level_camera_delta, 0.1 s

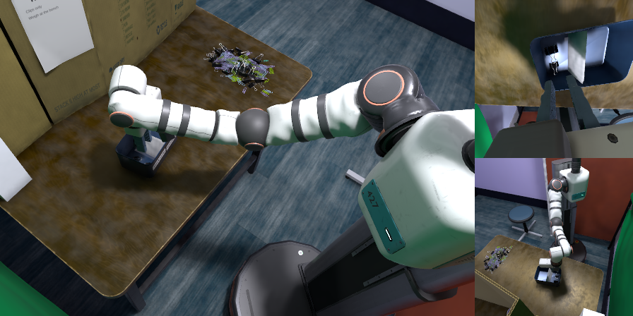R -143 707 485, 4 100 0, 24 -1 97, 23. Camera 822, 12 83 55, 99 -14 0

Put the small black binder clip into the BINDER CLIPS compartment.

R505540495501501499500
